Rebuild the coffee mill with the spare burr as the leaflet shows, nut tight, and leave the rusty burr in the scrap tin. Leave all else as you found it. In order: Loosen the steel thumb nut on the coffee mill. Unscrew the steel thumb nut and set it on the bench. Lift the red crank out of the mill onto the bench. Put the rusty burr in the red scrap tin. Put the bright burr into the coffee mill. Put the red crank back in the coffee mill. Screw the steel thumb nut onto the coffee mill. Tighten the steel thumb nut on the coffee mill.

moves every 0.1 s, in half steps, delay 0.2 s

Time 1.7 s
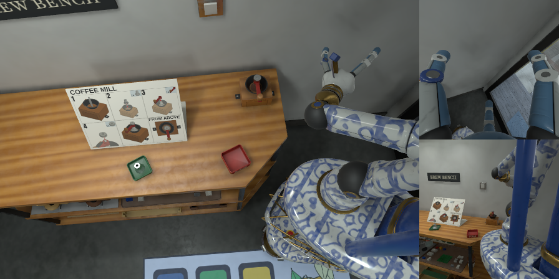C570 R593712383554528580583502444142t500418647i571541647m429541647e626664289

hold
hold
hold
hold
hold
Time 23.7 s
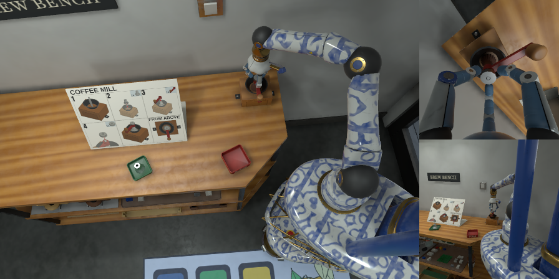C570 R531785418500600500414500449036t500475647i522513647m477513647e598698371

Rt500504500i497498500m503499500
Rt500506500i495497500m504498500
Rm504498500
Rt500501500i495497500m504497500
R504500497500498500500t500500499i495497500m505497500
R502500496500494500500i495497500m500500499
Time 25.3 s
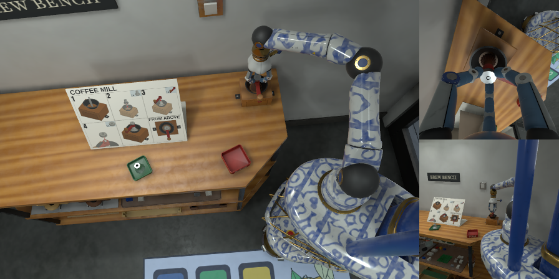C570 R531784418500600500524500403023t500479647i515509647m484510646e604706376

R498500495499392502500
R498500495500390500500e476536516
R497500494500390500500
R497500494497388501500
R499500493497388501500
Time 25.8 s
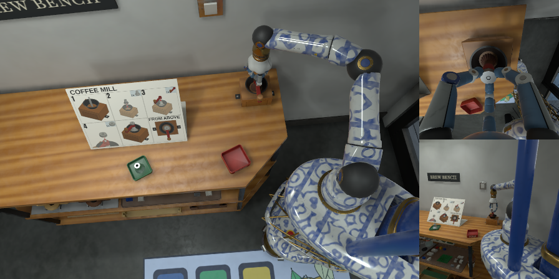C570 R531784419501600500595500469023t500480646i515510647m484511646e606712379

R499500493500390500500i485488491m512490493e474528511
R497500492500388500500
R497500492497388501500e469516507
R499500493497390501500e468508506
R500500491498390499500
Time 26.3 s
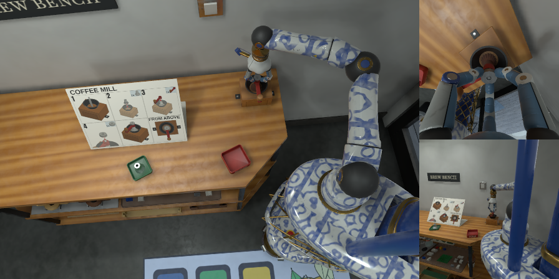C570 R531784419501600500575499566023t500481646i515511647m483511646e607716380

R500500491498390499500t500511496i486486491m513489493e469512507
R500500491497390501500e470506505
R500500491499390502500e474514507
R501500494500390500500e475526509
R501500494498390499500
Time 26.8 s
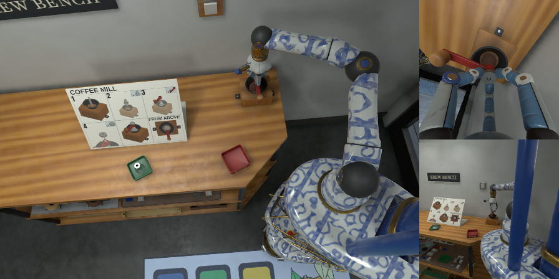C570 R531784419500600501482500598023t500481646i515511647m482511647e607716380

R502500492498392499500t500511495i487486491m515490492
R498502490498408499500e475574521
R500502491500446500500e475606525
R501502494499480502500e471574516
Ri490486492m517492492
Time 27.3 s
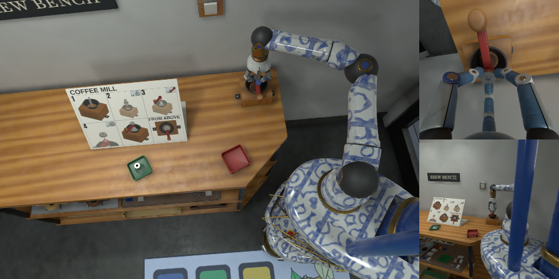C570 R531784419500600501411500546023t500479647i513510646m481509647e608730383

hold
hold
R502500496500500500500
hold
hold
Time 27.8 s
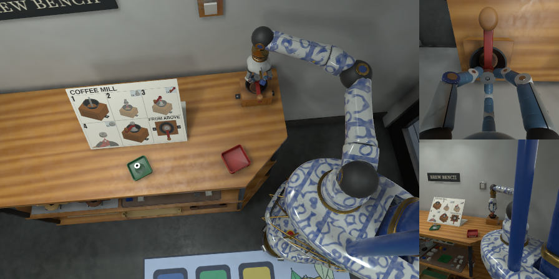C570 R531784419500600501409499542023t500479647i514509646m482509647e608732384

hold
R502500496500500500500
hold
hold
hold
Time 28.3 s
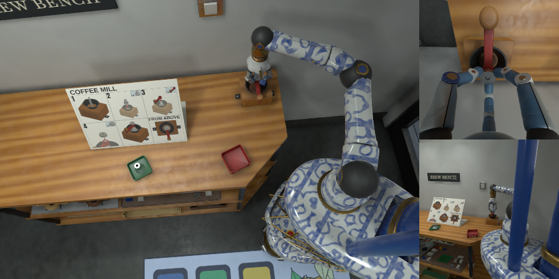C570 R531784419500600501409500542023t500479647i514509646m483509647e608732384

R501500494500506500500t500510496i491491494m511494494
R502502492500514500500t500503498i497496498m504498498e472490501
R502502492500534500500t500499500i501500500m499500500e472466497
R502500492500556500500t500498500i501500500e471446491
R503500495499580502500t500498500i502501500m499499500e465432486
R505500498501598503500t500497500i503502500m500498499
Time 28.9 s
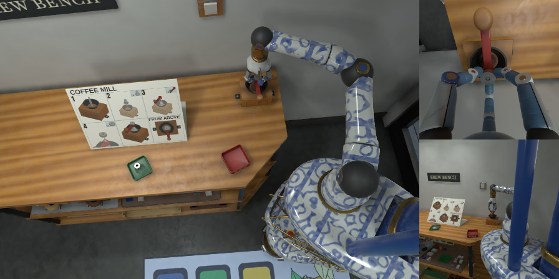C570 R531784418501600501418500557026t500478647i515509646m480512647e608724382

R505498498502604501500t500496500i506504500m498498499e467478494
R504500500500604500500t500497500i506503500m498500499
R503500499500604500500t500499500i505503500m498500499
R504500497502602501500i503501500m500500499
R504500497502602501500e469492499
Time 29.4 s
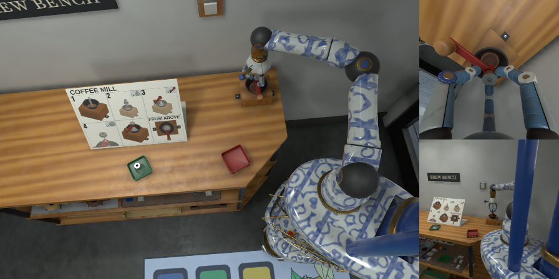C570 R531784418501600500495500600035t500473647i521512646m477513647e605714379

R504500497502604501500m501500500
R503500499502604501500
R503500499502604501500
R504500497502604501500e465494497
R504500497502602501500
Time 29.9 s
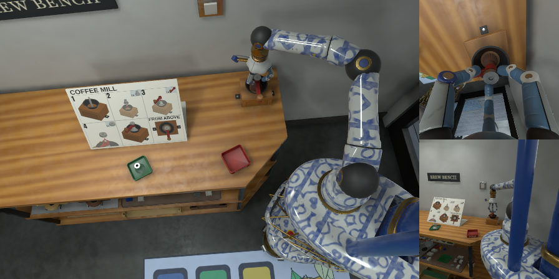C570 R531784418501600500579499561036t500474647i523513646m478513646e604709378

R501498498502602501500
R503500499500602500500
R504500497500604500500
R504500497502604501500
R504500497502602501500
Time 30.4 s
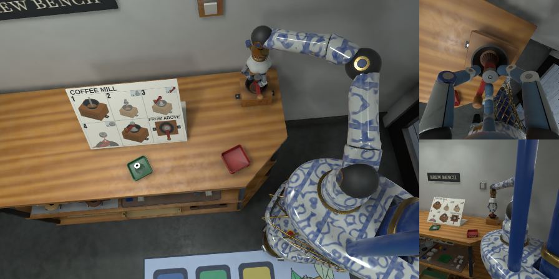C570 R531784418501600499596499470036t500474647i523513646m478513646e602704375

R503500499502602501500e462496498
R501500498502604501500
R504498497500604500500
R504500497500602500500e469512507
R503500499502604501500
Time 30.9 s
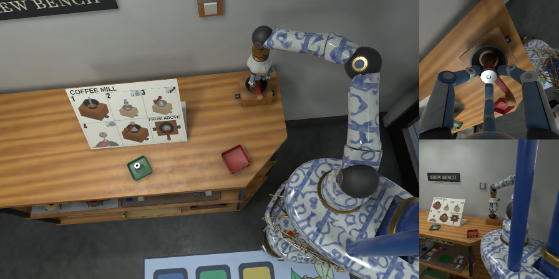C570 R531784418500600500530500405036t500474647i523513646m478513646e599699372

R504500497502604501500e477518510
R504500497500604500500
R503500499500602500500e475522514
R501500498500594500500e476524515
R504500497500560500500
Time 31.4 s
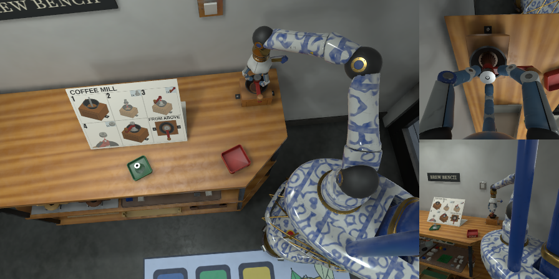C570 R531784418500600500439500421036t500474647i523513646m478513646e599698371

hold
hold
R503502499502500501500
hold
hold
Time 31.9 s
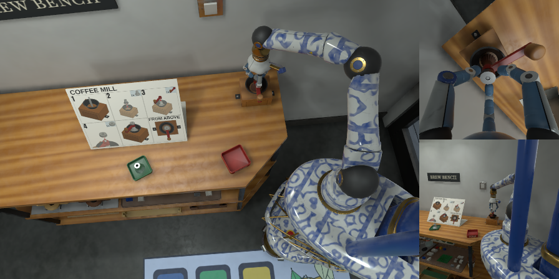C570 R531784418500600500415500448036t500474647i523513646m478513646e598698371

Rt500504499i498499500m502499500
Rt500506499i496498500m504498500
Rt500506500
R502500496500498500500t500504500i496498500m504498500
Rt500499500i496498500m504498500
R502500496499494502500i496498500m499500500
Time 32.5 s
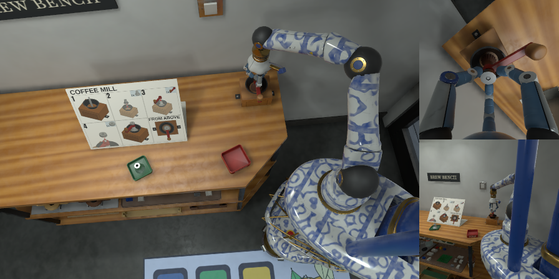C570 R531784418500600501415500448028t500479647i520511646m481511646e599698371

R502500496499476502500i496498500m499500500
R504500497500452500500i496497500
R503502499500426500500t500504499i497498498m505497498
R501502498500406500500t500509497i492495495m512494495
R501502498500398500500t500514494i487492492m516491492
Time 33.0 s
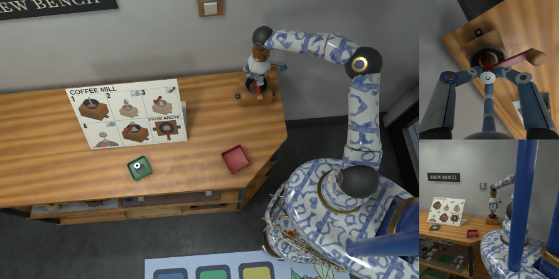C570 R531784418500600500431500428027t500476647i516509647m480511647e601700373

R501500498500396500500i487490492m514492493e484540521
R501500498497396501500i488490493
R502500496497396501500m512492494
R500500496499396502500i488489492e482536518
R499500497500396500500t500512495
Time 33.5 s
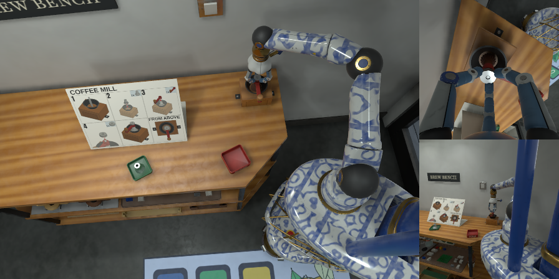C570 R531784418500600499519499402023t500479646i515510646m484510646e604707376

R497500496500396500500
R498500495499394502500
R498500495499396502500
R498500495499396502500i487488492m510491494e475530514
R497500494499394502500
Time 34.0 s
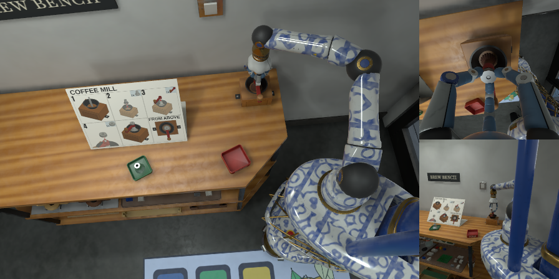C570 R531784419500600499592499461023t500479646i516510646m485510646e606713379

R497500494500396500500
R497500492498396499500
R497500492497394501500e470522509
R497500492497394501500e469506504
R498500490499394502500
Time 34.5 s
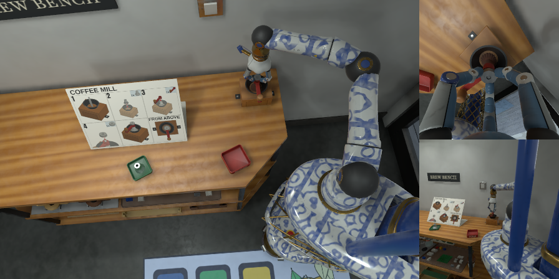C570 R531784419501600500584499554023t500480646i516510646m484511646e607717380

R498500490499396502500i488487492m510489494
R498500490498394499500e469508504
R498500490498394499500e465500502
R498500490498396499500e469514507
R500500491497394501500i489485492e477528510
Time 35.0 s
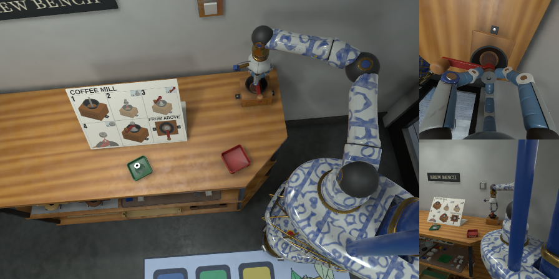C570 R531784419501600501503499600023t500480646i515511646m483511646e607716380

R500500491497398501500e477528510
R500500491498418499500
R502500492498440499500
R502500492499450502500
R499500488500452500500i491485492m512492494e476572519
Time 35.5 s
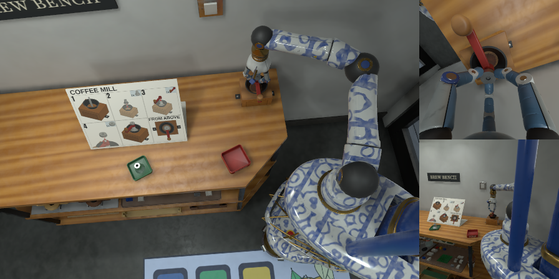C570 R531784419501600501426500567023t500479646i513510646m482510646e607720381

R500500491500466500500e472594524
Re470560514
R504502493498498499500
Ri492486493m514493493
hold
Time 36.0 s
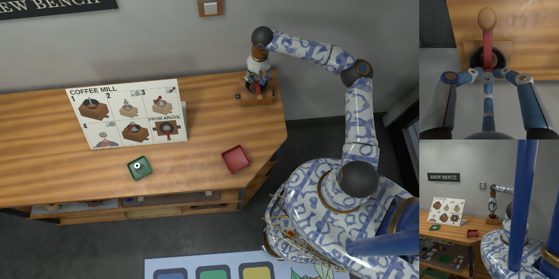C570 R531784419500600501410499543023t500479646i513509645m481509646e608732384

R502498492
R502496492500500500500t500513494i492486493
R502494492e470516505
R502488492e469514504
R502486492e469510504
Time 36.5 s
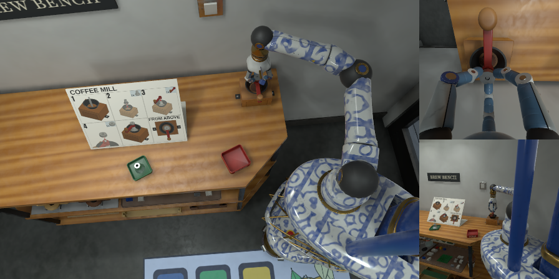C570 R531784419500600501410500543023t500479646i514509645m482509646e608733384

R503500495e471506503
R503504495e471502503
Rt500511495i491489493m512490493e472500501
hold
hold
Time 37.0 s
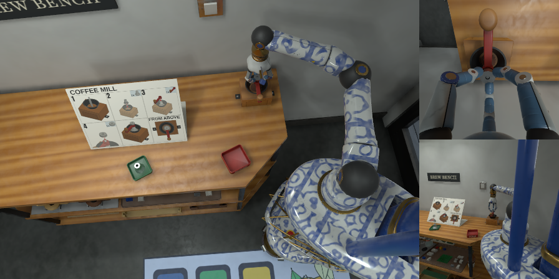C570 R531783419500600501410500543023t500479646i515507645m482511646e608733384

hold
R502506492
R502510492t500512495i491490494m512489493e474500502
hold
hold
hold
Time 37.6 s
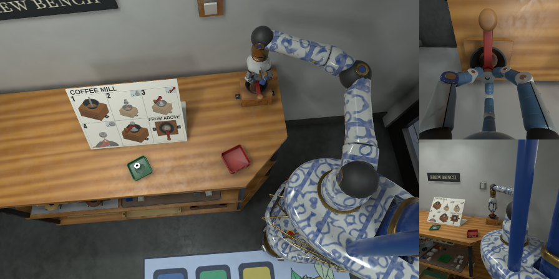C570 R531783419500600501409500543023t500479646i515507645m482510646e608732384

R502502496500500500500
hold
Ri491491495m512488493
hold
R502502496500500500500
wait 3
R503506495500506500500t500508497i493494497m508492496
R504508493500514500500t500502499i498498499m503497499e475492500
R504508493499534502500t500499500i501500500m499500500e474470498
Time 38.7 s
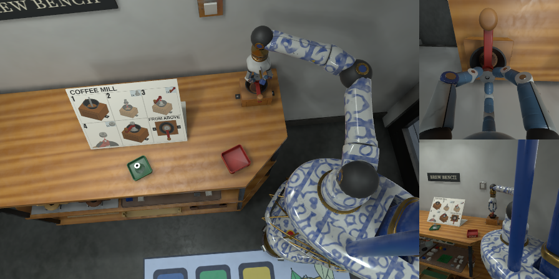C570 R531783419500600501409500542023t500479646i515507645m482510646e608731384

R503508495499558502500t500498500i502500500m499500500e472452492
R504506497500584500500t500498500i503501500m499499499e464438488
R505500498500602500500t500497500m499498499e463452489
R505498498501610503500t500498500i503502500
R504500497501610503500t500499500i502501500m500499499e467488498
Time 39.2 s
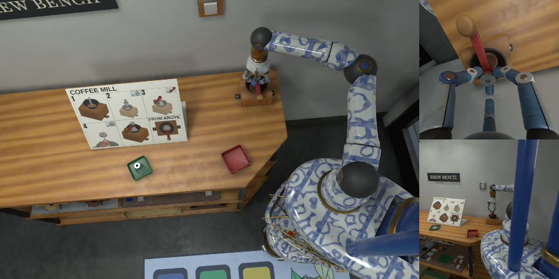C570 R531785418501600501441500581029t500477646i517508645m478513647e607717380

R504500497500608500500
R503498499500610500500
R503500499502610501500
R504500497502608501500i499500500e467492498
R504500497502608501500
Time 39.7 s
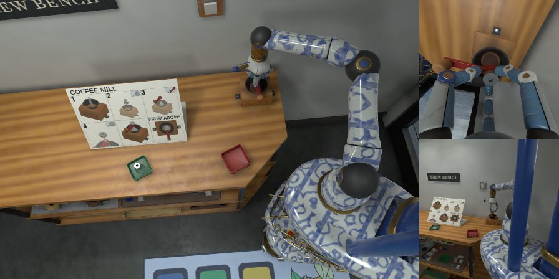C570 R531784418501600500539500592032t500475646i520509646m478512646e605712378

R505500498502610501500i497501499
R505500498500610500500i496500499e464496499
R502500496500608500500
R502500496502608501500i495501499
R504500497502602501500
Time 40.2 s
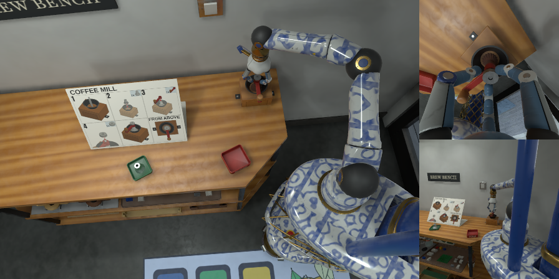C570 R531784418501600499599500515033t500475646i522509646m478511646e603706376

R504500497500564500500i495500498
R502500496500524500500
Ri495499498
Ri495499498
Rt500502501i499502501m501500501
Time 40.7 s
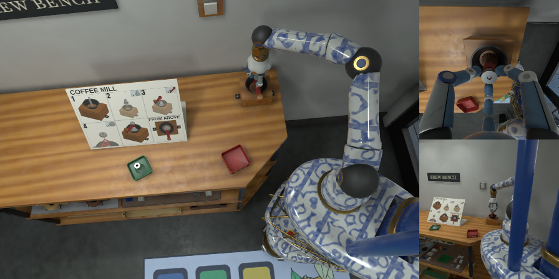C570 R531784418500600499590499456032t500475646i520510646m478511646e602703375

Rt500504501i501502501m503499501
Rt500504500
Rt500506500m505498500
Rt500501500m505498500
R504500497500498500500m505498500
R504500497500494500500t500500499m505497500
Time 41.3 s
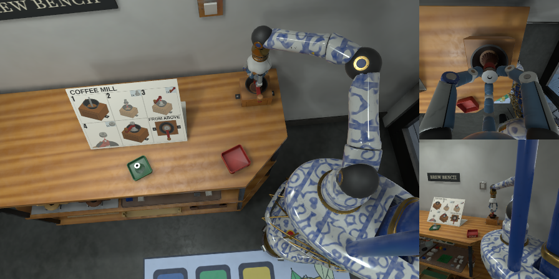C570 R531784418500600499590499457028t500479647i521513647m482510647e602703375

R504502497500474500500m503499500
R503502499500450500500t500507498i494496498m506497497
R501500498499422502500t500512496i489493495m511494494
R503500499499402502500t500514494i484490492m515492490
R504500497499392502500i485490492m516493491e482536518
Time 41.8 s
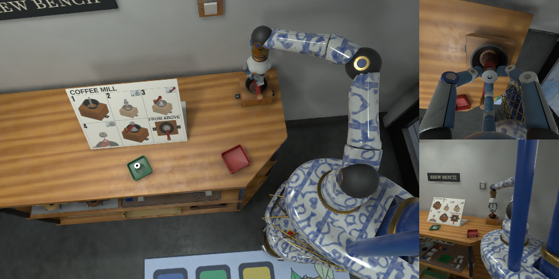C570 R531784418501600499599499483025t500480647i520512647m485508647e603706376

R502500496500388500500t500510495i487489493m517494491
R501500498500388500500m516495492
R501502498500388500500m516495492e478536516
R499502497499388502500
R499500497497388501500
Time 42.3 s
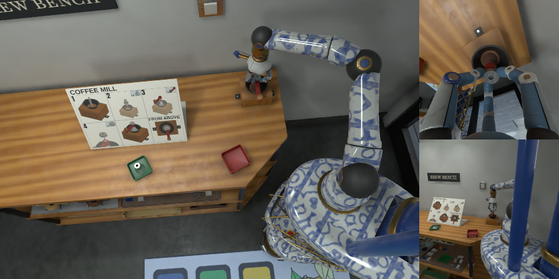C570 R531784418501600500567499574022t500483646i519513646m485507646e606712379

R496500498497386501500
R497500496500390500500t500509496i487488492m518495491e474528511
R496500495500388500500
R496500495499392502500
R494500495499416502500i488488493m519496491
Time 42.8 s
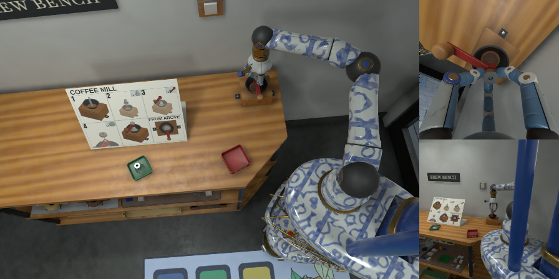C570 R532784419501600501470500595022t500483646i518513646m484508646e607717380

R495500493499442502500
R496500491499454502500
R496500491499456502500
R492500489498458499500i489488494m520498491e470572518
R494500490498472499500e468592522
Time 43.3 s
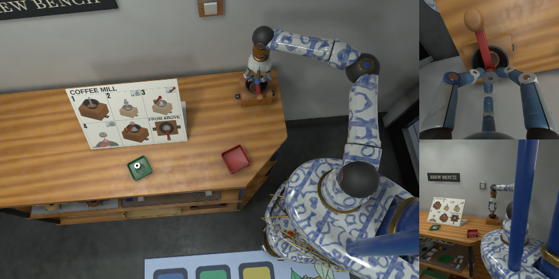C570 R532784419500600501418499557022t500482646i518512645m484507646e608721381

Rt500511495i488491494m516493492e468558513
hold
hold
hold
R496500491i490490494m519496492
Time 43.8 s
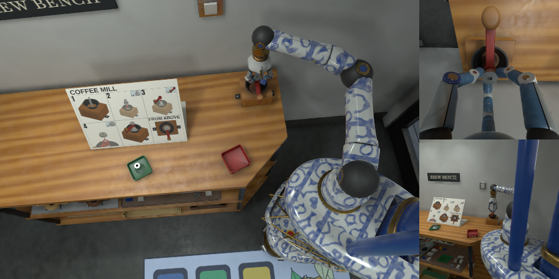C570 R532784419501600501410500543022t500481646i516512645m482505646e608732384

R496498491
R496494491e469516504
R496490491i491489494m519497491e469518504
R496488491
R496486491
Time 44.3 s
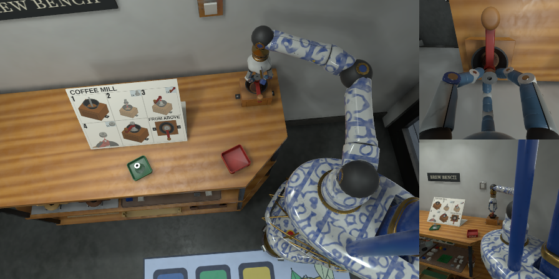C570 R532783419501600501410500543022t500481646i516513645m482505647e608733384

R496486491
R496486491t500512495i491489494m520498491
R496490491
Rt500508497i491493496m511499496
Rt500507497m508496496
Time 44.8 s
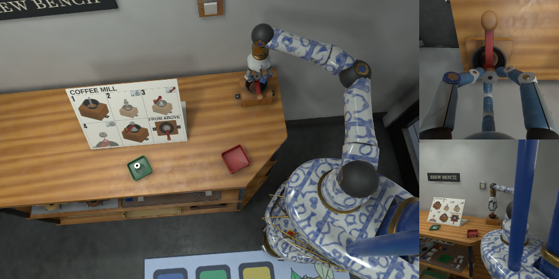C570 R531780418501600501410500543022t500482646i521511646m486508646e607732384

R502500496i486494494
Ri485494493
R497488494e467512503
R489476490500498500500
R469490477500496500500e448488500
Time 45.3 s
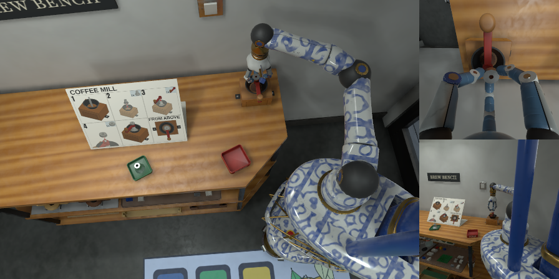C570 R531780418501600501410500543023t500482646i521512646m486508646e606732384

R450516462500494500500e441474496
R435544452500492500500m511496495e430474495
R428562448499490502500t500508496i486492493m512495494e421472492
R428578448499486502500t500510495i484491492m513494493e413474488
R434586454499486502500i483491492m514493493e409494488
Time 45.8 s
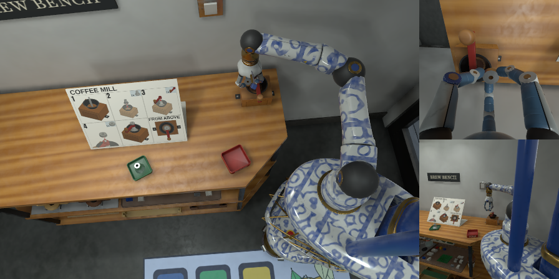C570 R518784409501600500408501538023t500482646i520512646m485508646e596725383

R445594459501488503500e418524493
R455600465501490503500m514494493e421540495
R470596475499490502500e437548496
R487578486e452546497
R497556494501496503500e466532496
